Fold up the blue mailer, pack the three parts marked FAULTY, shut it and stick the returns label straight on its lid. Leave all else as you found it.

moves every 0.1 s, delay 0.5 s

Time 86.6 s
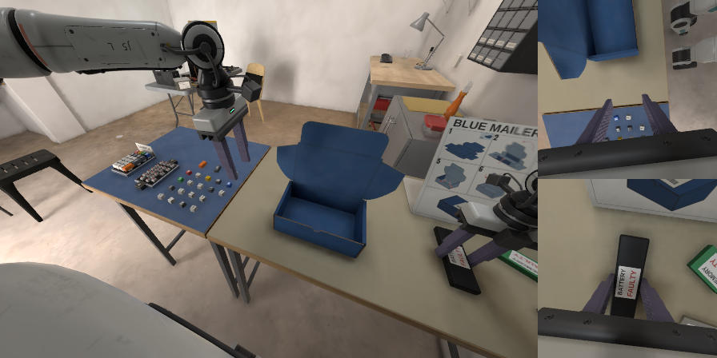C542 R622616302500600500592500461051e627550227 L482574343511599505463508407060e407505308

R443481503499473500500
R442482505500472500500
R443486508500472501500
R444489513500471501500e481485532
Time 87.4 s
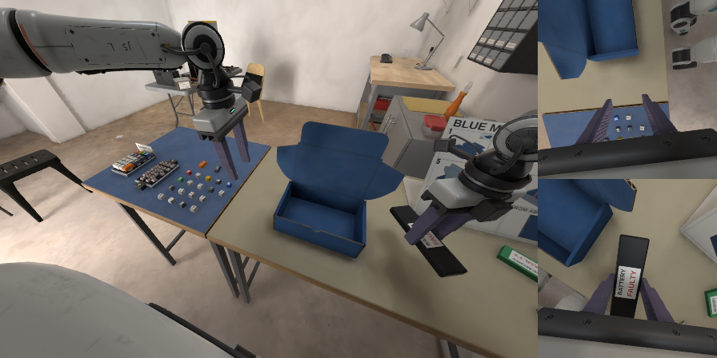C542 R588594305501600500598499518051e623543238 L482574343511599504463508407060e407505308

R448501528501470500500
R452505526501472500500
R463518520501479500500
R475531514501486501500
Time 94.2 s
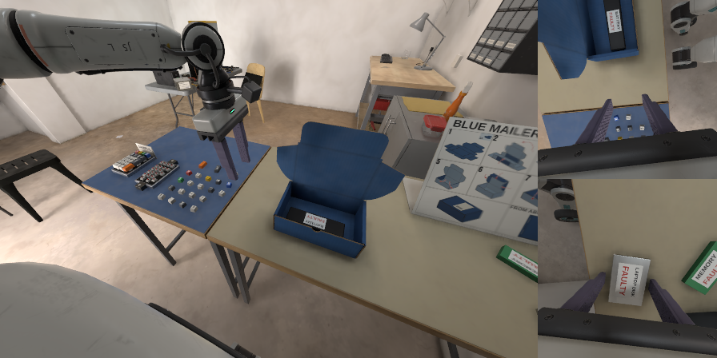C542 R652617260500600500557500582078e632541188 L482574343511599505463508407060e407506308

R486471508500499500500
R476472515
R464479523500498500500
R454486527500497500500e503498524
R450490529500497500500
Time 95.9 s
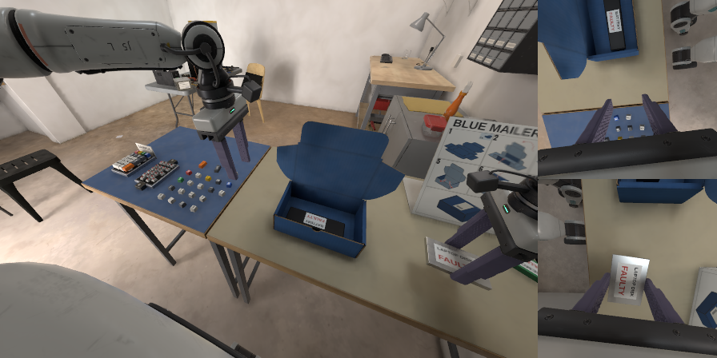C542 R597595293500600499548500587069e628540226 L482574343511599505463508407060e407505308

R449501531500497500500
R449501531501497500500
R451503529501497500500
R458511525
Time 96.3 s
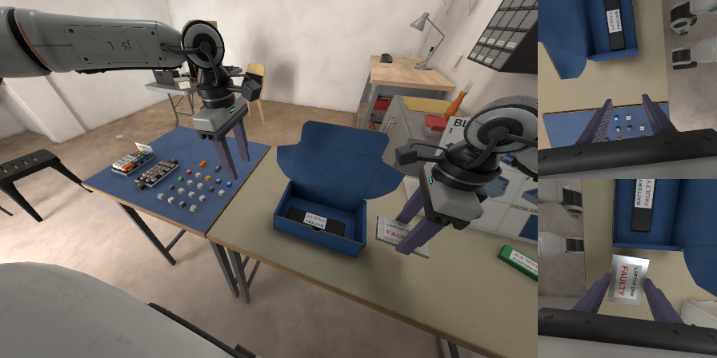C542 R575592306500600499545500589069e618538246 L482574343511599505463508407060e407505308

R468521520501498501500
R481532512
R492537505
R499532501
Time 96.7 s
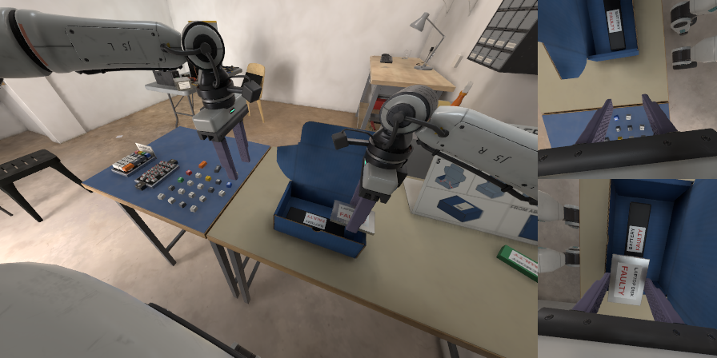C542 R552592319500600499541501591069e600537264 L482574343511599505463508407060e407505308

R501522500
R501511500
hold
hold
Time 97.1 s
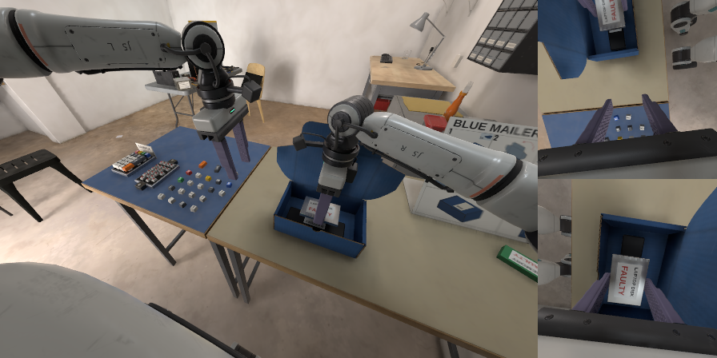C542 R537601328500600499538501592069e586540272 L482574343511599505463508407060e407505308

hold
R500501500500500500514
hold
hold
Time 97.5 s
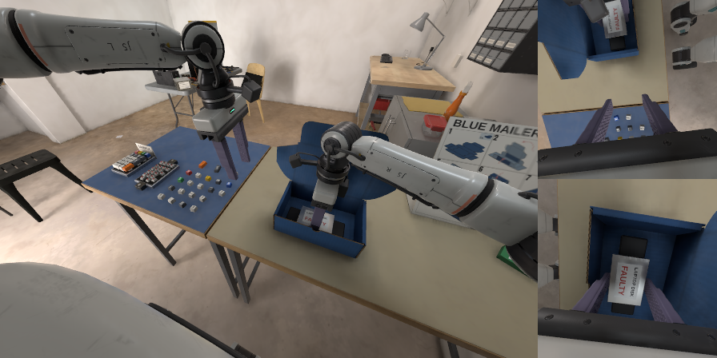C542 R537611328500600500538500592069e586545271 L482574343511599505463508407060e407505308

hold
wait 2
R500492500
R500479500
R503467499
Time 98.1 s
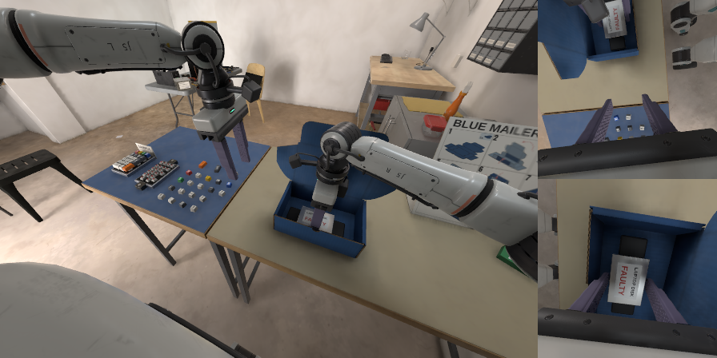C542 R537611328500600500538500592083e586545271 L482574343511599505463508407060e407505308

R507459496500501500500
R518464491500503500500
R532477483500505500500
R543489477499506500500
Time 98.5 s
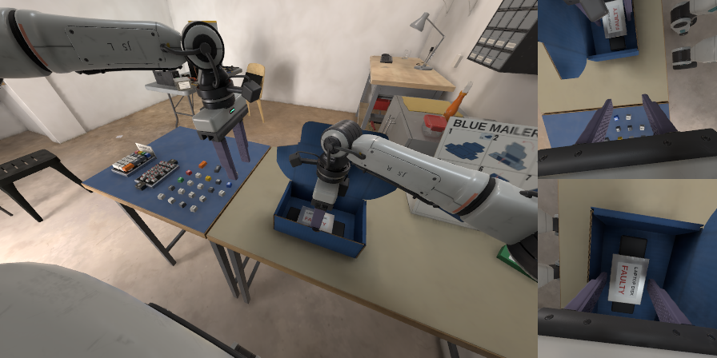C542 R537609328500600500538500592083e586545271 L482574343511599504463508407060e407505308

R550496473499507500500
R553499472499508500500
R553500471499509500500
R554501473499508500500
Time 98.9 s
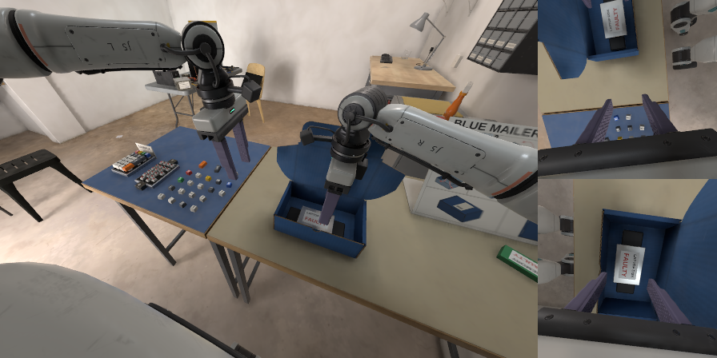C542 R543594325500600501541499591083e590537270 L482574343511599504463508407060e407505308

R555501476499508500500
R557500482499508500500
R558500488500508500500
R560501492500508499500
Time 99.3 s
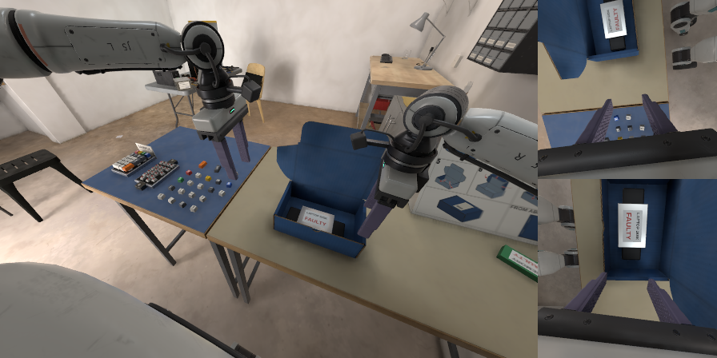C542 R565592313500600501551500586083e608537257 L482574343511599504463508407060e407505308

R561500493499507499500
R560500494499507500500
R560500495500508500500
R560502494500508499500
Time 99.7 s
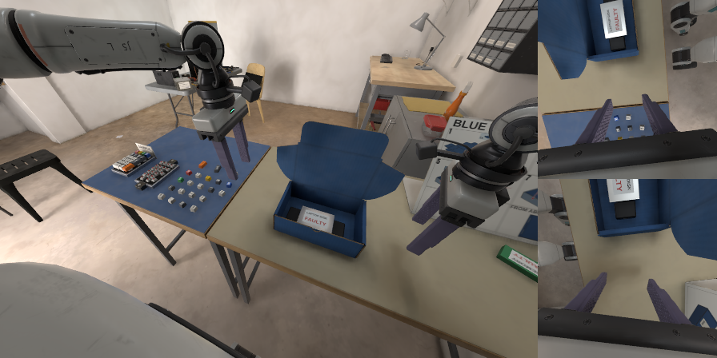C542 R589592304499600500561500579083e622538240 L482574343511599504463508407060e407506308

R560505494500508499500
R559510495500507499500
R558516495500507499500
R557520495500507498500
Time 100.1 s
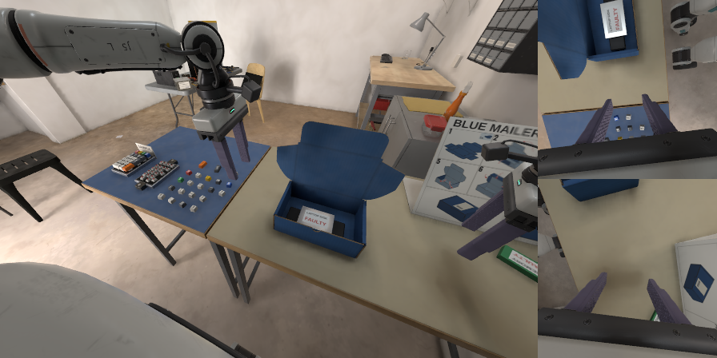C542 R616592301499600500570501572083e627538229 L482574343511599505463508407060e407505308

R556521495500507498500
R543517497501506499500
R520508499
hold
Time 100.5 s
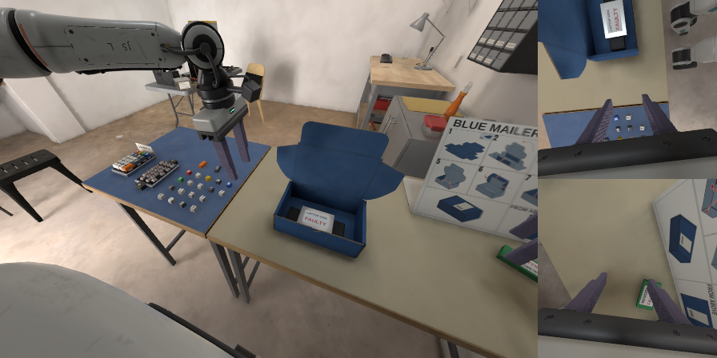C542 R642595299499600500578501563083e629538226 L482574343511599505463508407060e407505308

hold
hold
hold
hold
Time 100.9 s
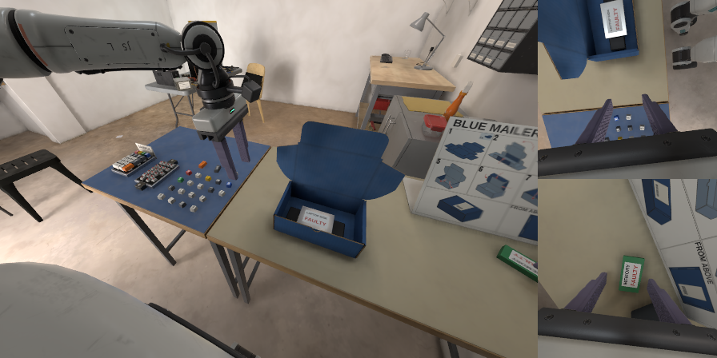C542 R663603296498600500583501555083e627540231 L482574343511599505463508407060e406505308

R501500501
hold
R500500501
hold
hold
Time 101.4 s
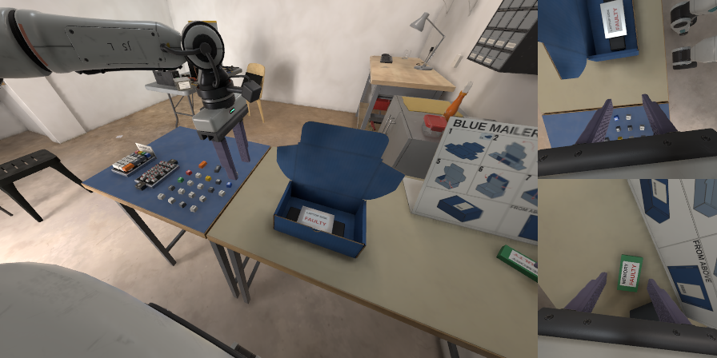C542 R663603297500600500583500555083e627540231 L482574343511599505463508407060e407505308

R500511501
R501522501
R502525501
R502521501
R500518500
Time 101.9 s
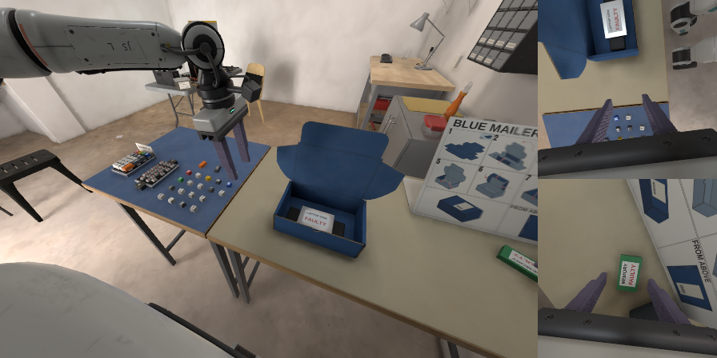C542 R663603297500600500583500555083e627540231 L482574343511599505463508407060e407505308

R500515500
R500510500
hold
hold
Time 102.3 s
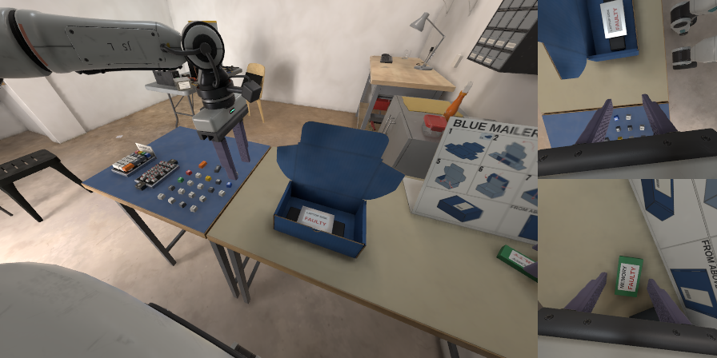C542 R663609297500600500583500556083e626543232 L482574343511599505463508407060e407505308

hold
hold
hold
hold
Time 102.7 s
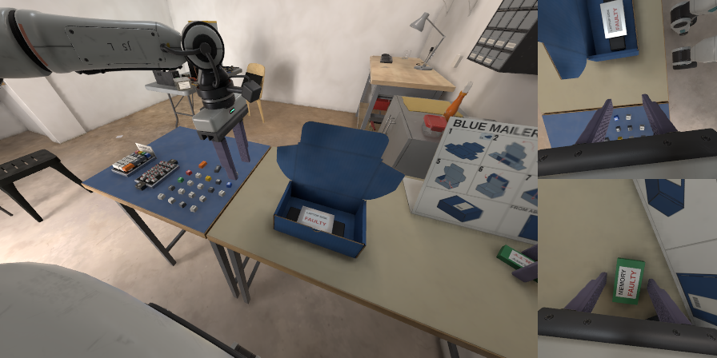C542 R664616297500600500583500555083e625545233 L482574343511599505463508407060e407505308

R500499499
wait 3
R500500500499499500460
R500500500499499500460
R500500500500500500460
hold
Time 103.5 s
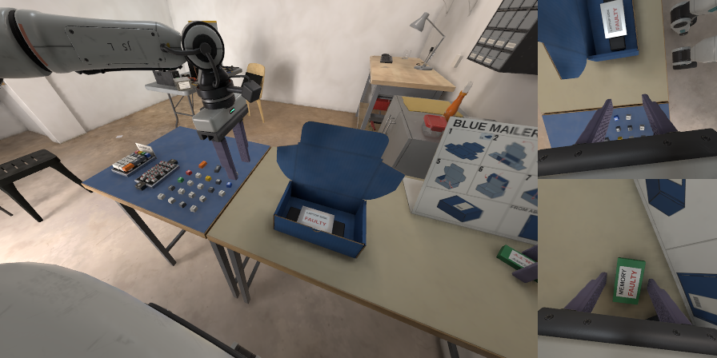C542 R664616297500600500583500555083e626545232 L482574343511599505463508407060e407505308

hold
hold
hold
hold
R500500500500500500460
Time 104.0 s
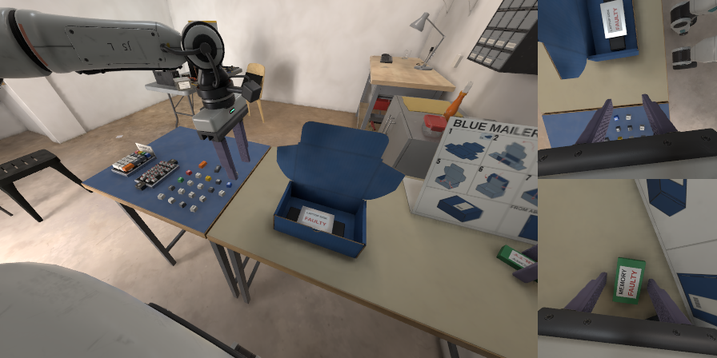C542 R664616297500600500583500556083e625545233 L482574343511599505463508407060e407505308

R500500500500500500490
R500494500500500500490
R499482501500500500490
R491473501500499500500
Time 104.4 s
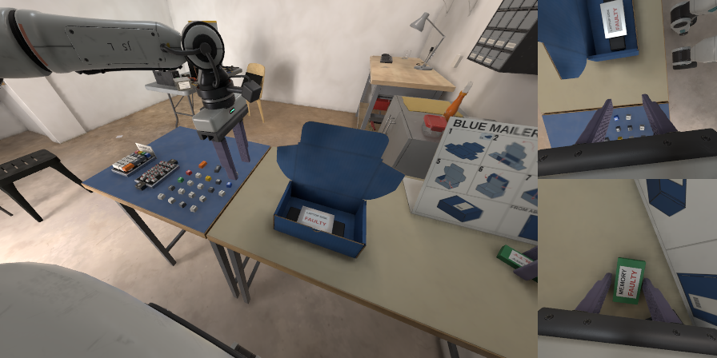C542 R664616297500600500583500556053e625545233 L482574343511599505463508407060e407505308

R479471501500497500500
R466475503500496500500
R454483504500494500500
R446488505500493501500
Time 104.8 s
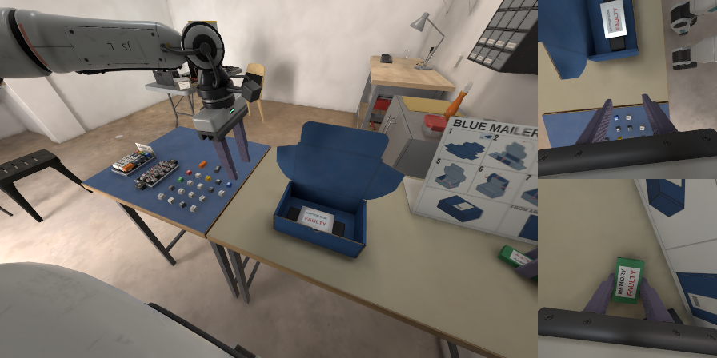C542 R663614297500600500583500556050e625545232 L482574343511599505463508407060e407505308

R442490505499493501500
R441491505499493501500
R441492506500493501500e498497507
R441492506500493502500e496497512
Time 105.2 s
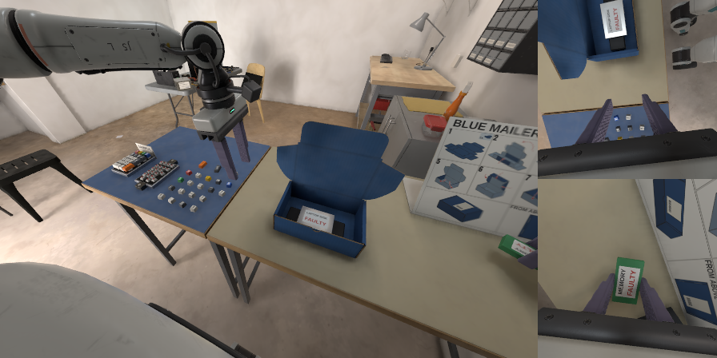C542 R652603298501600500580499560050e628541228 L482574343511599504463508407060e407505308

R441491506500492502500e495497514
R441492506499492501500
R441491505499493501500
R442491507500493501500
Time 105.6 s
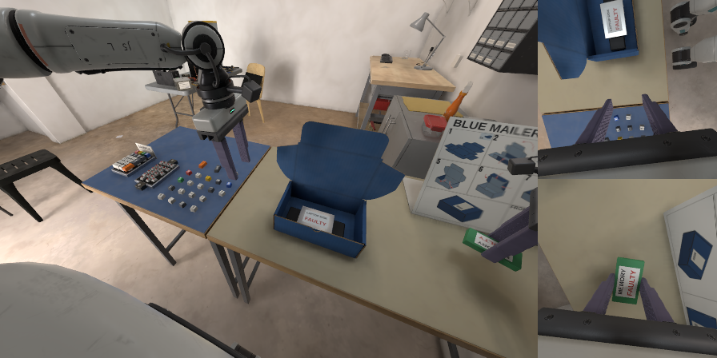C542 R627598300501600500573499568050e629541225 L482574343511599504463508407060e407505308

R443493509500493501500
R444495513500492500500
R446497519500492500500
R447499524500493501500
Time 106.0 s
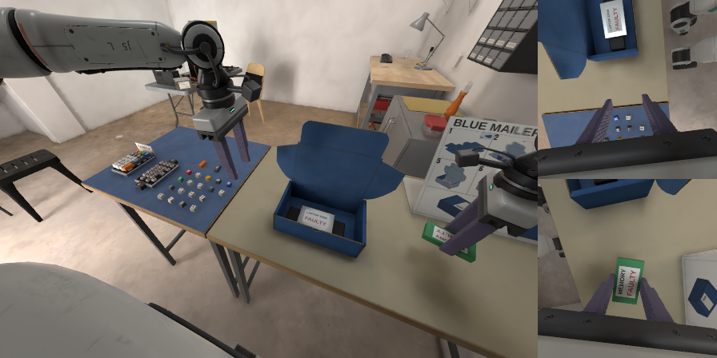C542 R602594303500600500565500576050e626539231 L482574343511599504463508407060e407505308

R448501527500493501500
R449501528501492500500
R449501528501492500500
R452505525501493500500
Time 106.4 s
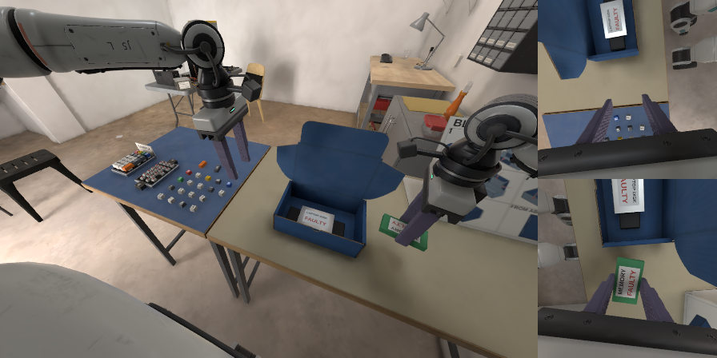C542 R577592307501600500556500583050e619538244 L482574343511599505463508407060e407505308

R459513522501494500500
R471522516501496501500
R484531509501497501500
R494532504
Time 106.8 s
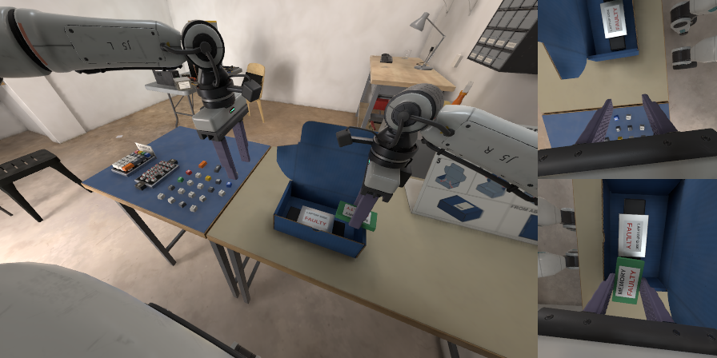C542 R554592319500600499546501589050e604537261 L482574343511599505463508407060e407505308

R499525501
R500516500
hold
hold
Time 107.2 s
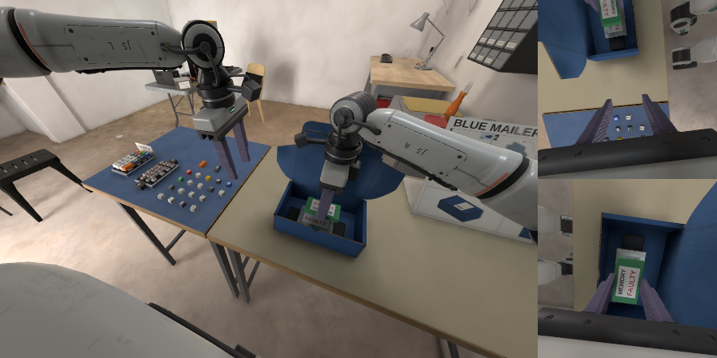C542 R539597327500600499539501592050e587539271 L482574343511599505463508407060e407505308

hold
R501501500500500500516 L512481508501500498506
L524462515502500497500
L529454517503500497500
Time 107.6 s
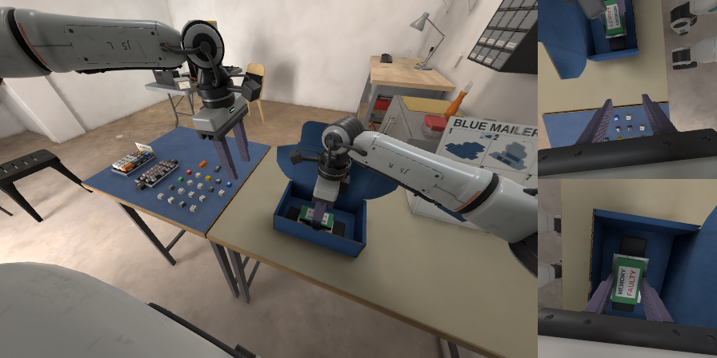C542 R537608328500600500538500593050e586544271 L482574343511599505463508407060e407505308

R500498500 L529455517503500497500e528479502
R500486500 L530457516503500497500
R502474499501500501500 L532461513504499498500
R510470495502500505500 L538472507506499500500
R520472490503500509500 L544483501509499502500
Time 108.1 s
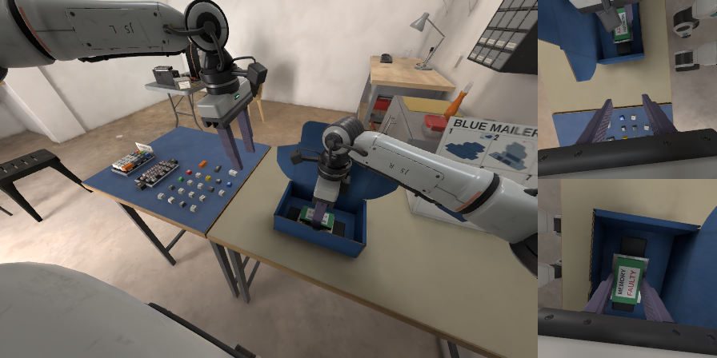C542 R537608328500600500538500593050e587544271 L486568346513599506463510407060e411502309

R532480483505500514500 L549491496510499503500
R540491478507500518500 L550496493511499504500e546485492
R542498477508500519500 L548502493510499504500e546488490
R538502479507500518500 L542506495509499503500
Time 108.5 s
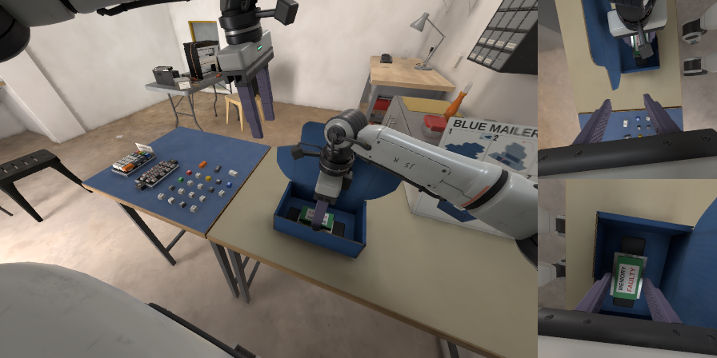C542 R537603328499600500538500593066e587542271 L501547353517598510464516408066e425495310

R526509486504500512500 L527514499506500502500
R514515493502500507500 L514522503504500501500
R504516498 L506529506
R501515499 L502529506
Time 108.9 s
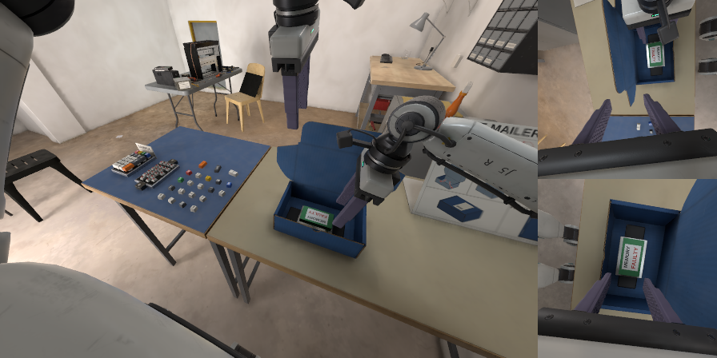C542 R550594321480598509538500593066e609544257 L521542352512596524465527410066e444488309

R501516499 L501518505
L501507503
hold
hold
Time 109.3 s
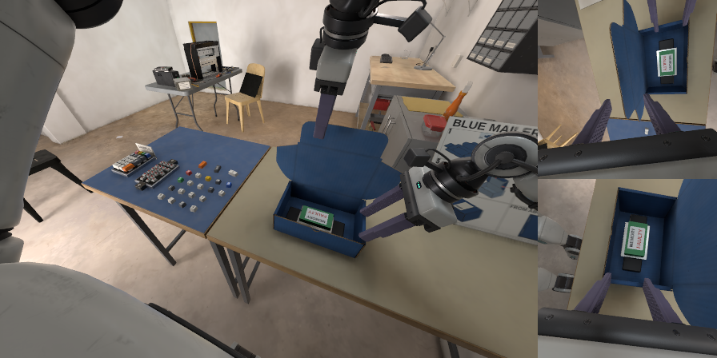C542 R562597315461591517538499592066e622551238 L534548351508594533464534413066e457488307

hold
hold
L501500502
hold
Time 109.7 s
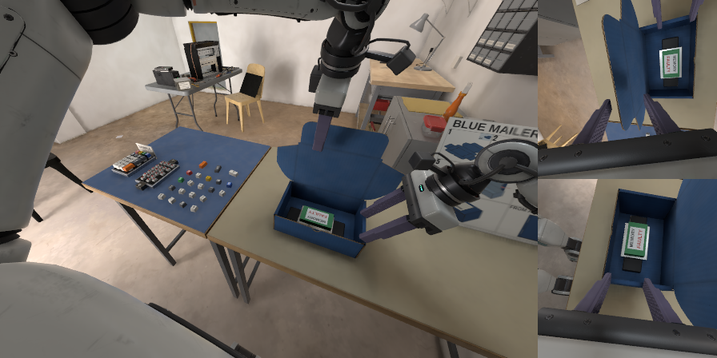C542 R562598315459590517538500593066e622552237 L535556353508594534464535413066e458491310

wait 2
L501500501500500500460
L501500501500500500460
L501501502500500500460
L501501502499500501460
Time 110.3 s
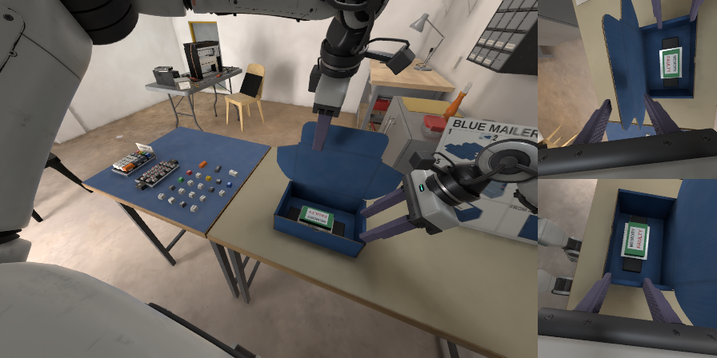C542 R562598315459590517538500593066e622552237 L535556353509594534464535413066e458491310

L501501502499500501460
L501501501500500500500
hold
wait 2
R501516499
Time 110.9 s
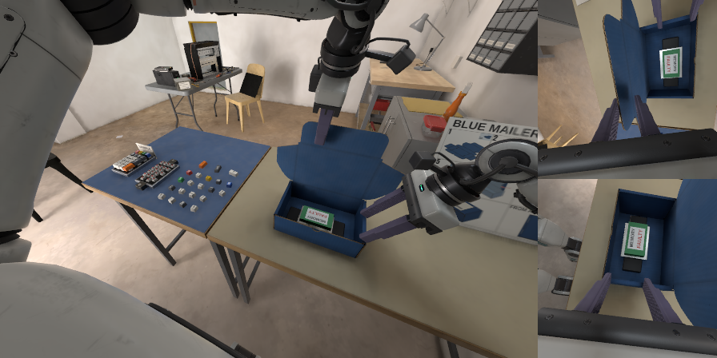C542 R562598315459590517538500593066e622552237 L535556353508594534464534413026e458491310

L501500502
L500501500
L499502500
L500504500499500500500
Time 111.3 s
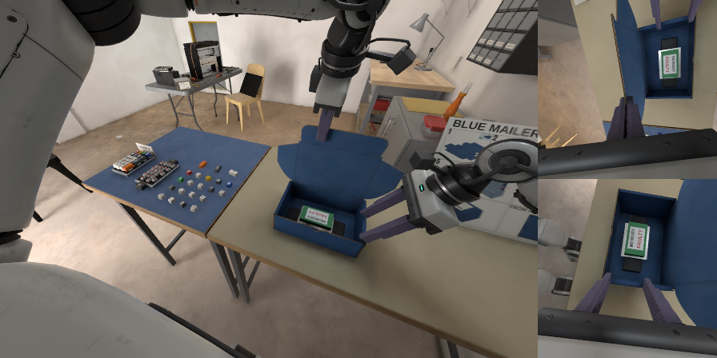C542 R562598315459590517538500593066e622552237 L535556353508594533464534413002e458491310

L505508512505500498500
L513516532516500494500
L516524542523500491500e500500500
L514528538524500491500e503501500
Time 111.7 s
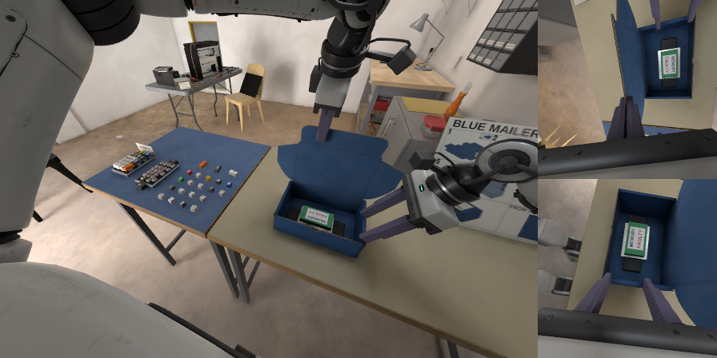C542 R562598315459590517538500593066e622552237 L535556353508594533464534413002e458491310

L509527526524500491500e502508505
L505522516523500491500e501517511
L502517509523500492500e503520513
L500512504524499491500
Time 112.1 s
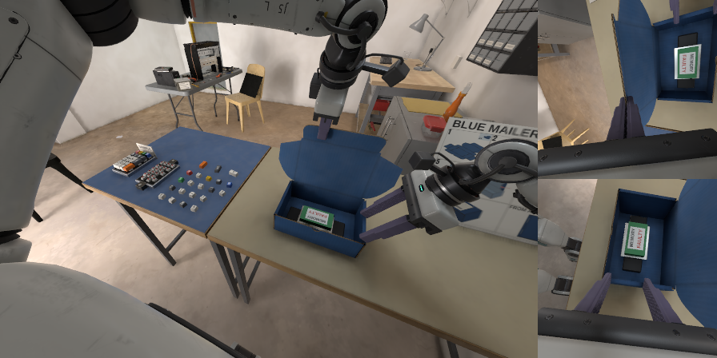C542 R563598315459590517538500592066e622552238 L539559361514587548467550420002e457491310

R501516499 L499507501518500493500
L499504501508500497500
hold
hold
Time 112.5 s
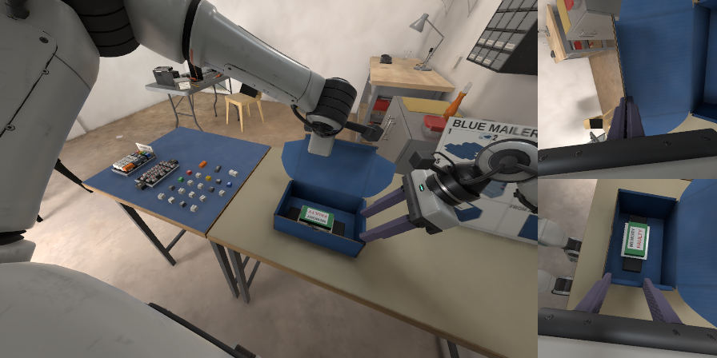C542 R562598315459590517538500592066e622552238 L542566370525563574476578442002e457494312

R501516499499500498484 L494490491488499506540
L489476478476499510540e474471487
L486469469475499511540e471478490
R503512501499501497500 L487468469477500509540
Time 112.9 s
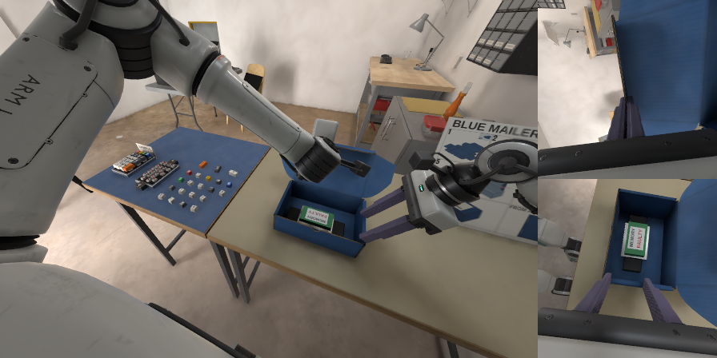C542 R562598315459590517538500592066e622552238 L542569370531539587485592464002e460500315

R507491500498501494500 L486469473479501507523
R513466499497500491500 L483471481480501505500
R518447498496500488500 L474478497480502502500
R524445498494500486500 L467486512479503499500
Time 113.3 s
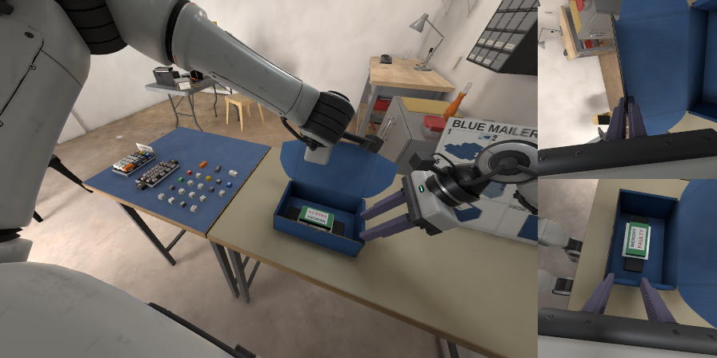C542 R562598315459589517538500593051e622552238 L539561363526560576478580445017e455493312

R523448507492500486500 L464495523478503497500
R520452517492499488500e475450530 L464500527478503497500
R518460528493499492500e469446528 L469510525478503500500
R518469536495500495500e463454527 L477520520479503504500
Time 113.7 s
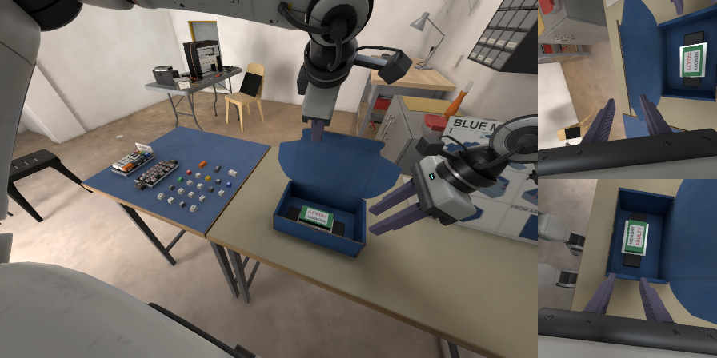C542 R566588314467593514538500593050e622547239 L532548353520582553470557423050e445488309

R517485537498501499500e465475525 L488528514482502507500
R515499536501501502500 L494531510485502508500e540515509
R514505534502500502500 L497530508486502509500
R509505523502500501500 L499519505491502506500
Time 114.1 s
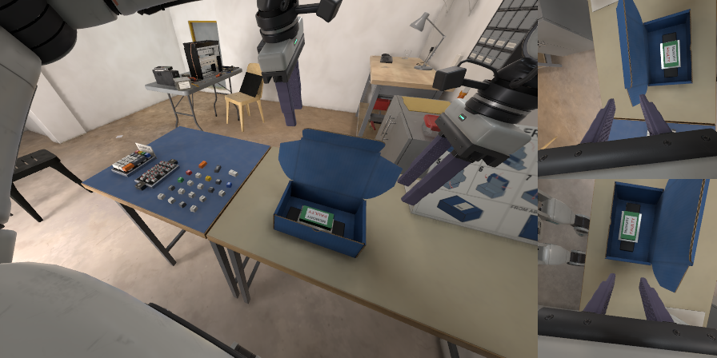C542 R575568317483598504537503593050e615529249 L518545361525593527468534411050e433496313

hold
R501501501 L499500500
hold
R500502501500500500490 L500502501501499500490
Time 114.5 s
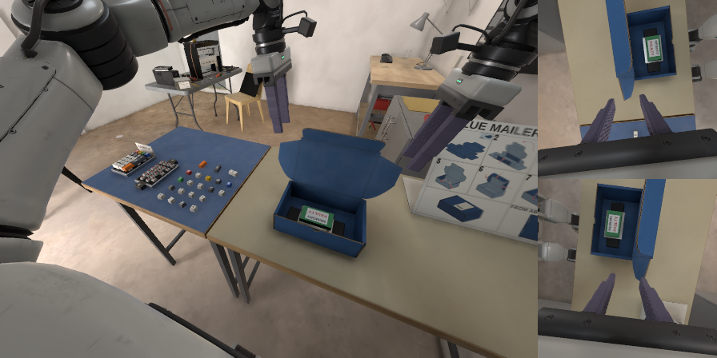C542 R583560334484599500538506592050e600516261 L511557368516598495463501407050e445504319

R500510502 L502510501
R499519503 L504518500
R499525503 L505524499
R498525502 L505525499
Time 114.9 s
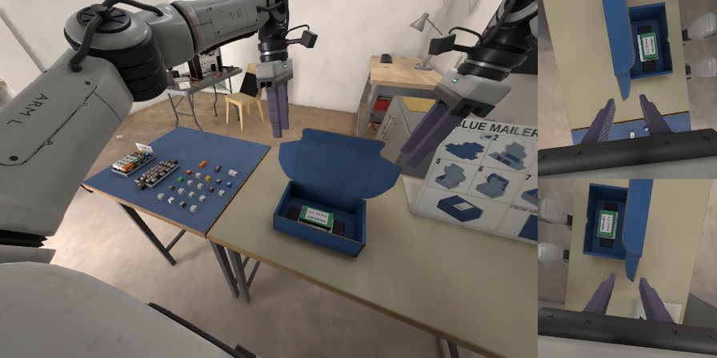C542 R584561338483599501538505592050e594516265 L511561369513599489461495408050e455508320

R497525501 L504525498
R496524501 L503524497
R498516500 L502517498
R500506500
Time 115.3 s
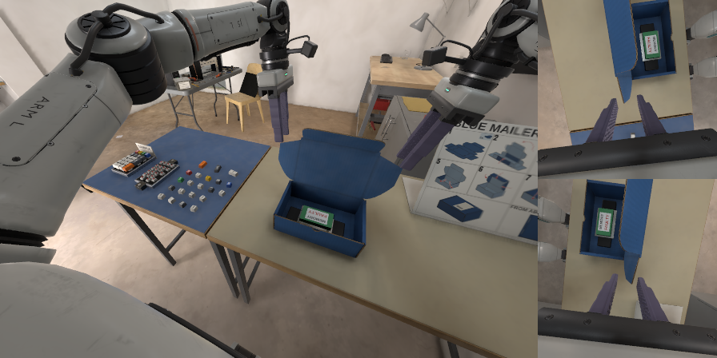C542 R584566339483599501538505592040e594518265 L512566369513599490462495408040e453510320

hold
hold
R499500500
hold
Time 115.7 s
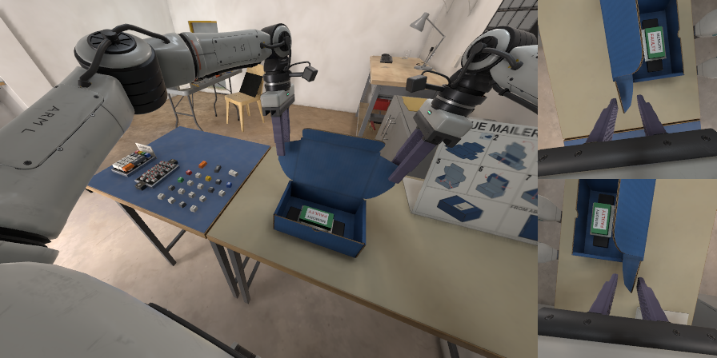C542 R583577339483599501538506592040e597524265 L514577368513599489462495408040e451514322

R500500500
L500500499
hold
hold
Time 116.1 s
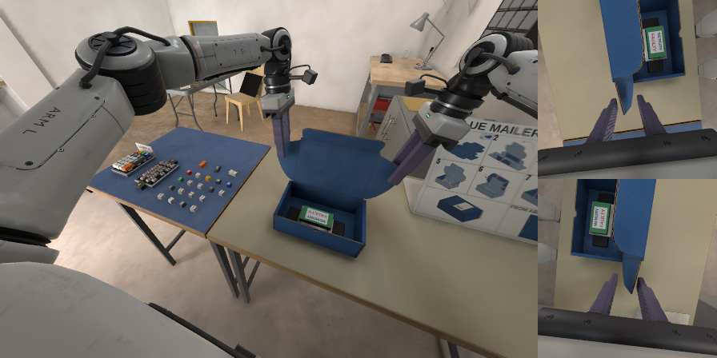C542 R583577339483599501538505592040e598525264 L514577368513599490462495408040e451514322

R500500500500500500460 L499500500500500500460
hold
L500500500
hold
hold
